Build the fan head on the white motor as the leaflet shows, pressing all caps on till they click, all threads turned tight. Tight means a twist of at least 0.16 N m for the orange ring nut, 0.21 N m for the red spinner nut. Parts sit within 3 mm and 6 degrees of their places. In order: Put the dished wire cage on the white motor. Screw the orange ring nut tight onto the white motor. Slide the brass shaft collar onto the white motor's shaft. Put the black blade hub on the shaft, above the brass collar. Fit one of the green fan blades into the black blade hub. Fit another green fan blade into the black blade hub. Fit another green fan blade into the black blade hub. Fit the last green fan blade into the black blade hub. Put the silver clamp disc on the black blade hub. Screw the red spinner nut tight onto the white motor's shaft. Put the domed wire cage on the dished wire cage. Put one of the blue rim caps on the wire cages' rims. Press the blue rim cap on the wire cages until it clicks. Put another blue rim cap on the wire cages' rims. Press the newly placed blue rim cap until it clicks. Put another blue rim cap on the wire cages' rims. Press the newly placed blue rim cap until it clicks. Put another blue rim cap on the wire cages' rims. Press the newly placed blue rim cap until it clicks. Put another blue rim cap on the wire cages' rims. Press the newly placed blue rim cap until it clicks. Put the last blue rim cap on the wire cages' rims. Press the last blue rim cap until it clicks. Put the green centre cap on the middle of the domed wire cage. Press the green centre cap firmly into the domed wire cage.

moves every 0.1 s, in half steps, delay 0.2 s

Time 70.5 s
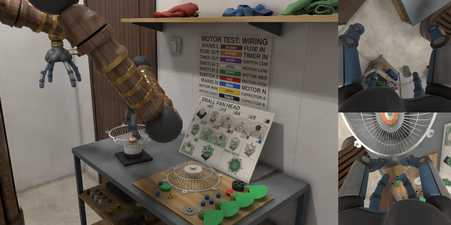C516 R472616561499600502590501457053t500464679i536500679m500536679r464500679e494573461 L357578661500600500577500436195t500610679i610500679m500390679r390500679e424518583

R537542419497516498500e544474419
R543546411497516501500e573448409
R544552402497514501500e577438402
R545554396499512502500e543454399
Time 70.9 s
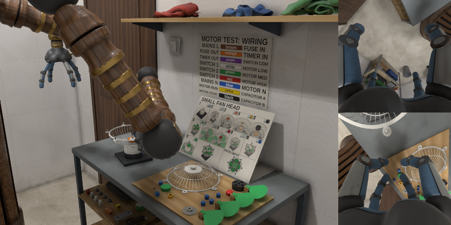C516 R480624544500600501584500446053t500464679i536500679m500536679r464500679e496574442 L357578661500600500577500436195t500610679i610500679m500390679r390500679e424518583

R545552396499512502500e507474396
R544550397499510502500e491480402
R540548407499508502500e489478416
R534540424497506501500
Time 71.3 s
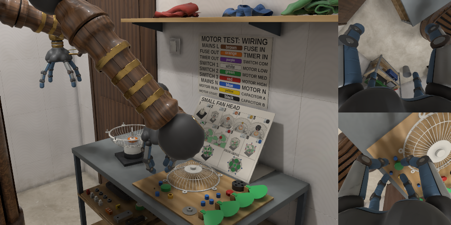C516 R491636522500600501578500438053t500464679i536500679m500536679r464500679e505565418 L357578661500600500577500436195t500610679i610500679m500390679r390500679e424518583

R523528443497504501500
R513516466
R507508483
R502502494
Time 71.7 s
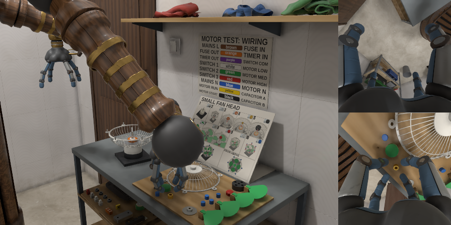C516 R498645506500600500575500434053t500464679i536500679m500536679r464500679e503561402 L357577661500600500577500436195t500610679i610500679m500390679r390500679e424518583

hold
R498498499
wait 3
R497498501
hold
hold
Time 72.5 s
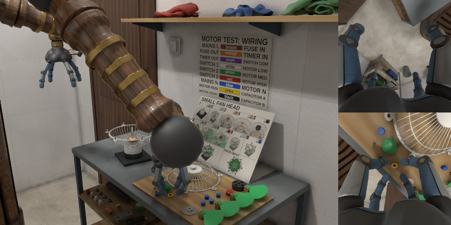C516 R500646503500600500575500434053t500464679i536500679m500536679r464500679e502560400 L357577661500600500577500436195t500610679i610500679m500390679r390500679e424518583

hold
R497502501t500505500i495500500m500496500r505500500
R497506501r509500500
R497512501t500505500m500496500r504500500
R498518499t500505500i495500500m500496500r505500500
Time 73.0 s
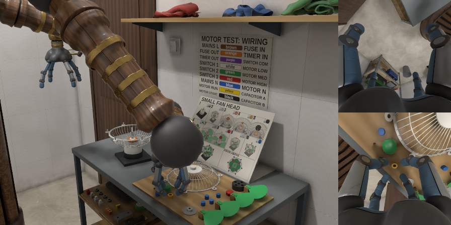C516 R499646504500600500575500434052t500465679i536500679m500535679r464500679e502560401 L357577661500600500577500436195t500610679i610500679m500390679r390500679e424518583

R498520499501500498500t500505500i495500500m500496500r503500500
R497518501m500496500
R497514501t500502499i497500499m500497499r503500499
R497508501t500506497i491500496m500491496r510500496
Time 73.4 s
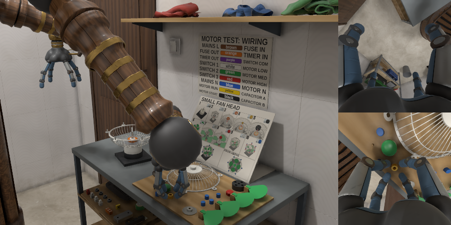C516 R499650504500600500575500434040t500472679i529500679m500530679r471500679e501561401 L357577661500600500577500436195t500610679i610500679m500390679r390500679e424518583

Rt500501500i498500500m500499500r502500500
Rt500504499i494500498m500495498r506500498
Rt500506497i492500496m500492496r508500496
Rt500497502i503500502m500502502r496500502
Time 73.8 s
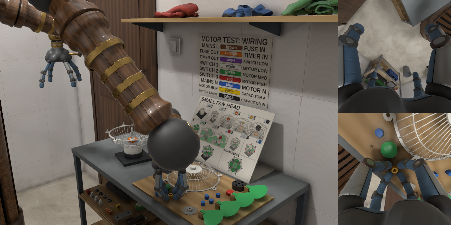C516 R499652504500600500575500434028t500477677i523500677m500524676r478500677e501562401 L357577661500600500577500436195t500610679i610500679m500390679r390500679e424518583

Rt500498502i503500503m500503503r497500503
Rt500499503i507500504m500503504r493500504
Rt500503501m500498501r497500501
Rt500504500m500496500
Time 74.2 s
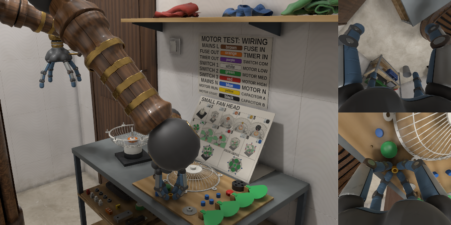C516 R499652504500600500575500434028t500477678i523500678m500524678r477500678e501562401 L357577661500600500577500436195t500610679i610500679m500390679r390500679e424518583

Rt500505500m500495500
Rt500505500m500495500
Rt500504500i501500500m500495500
Rt500505500m500494500
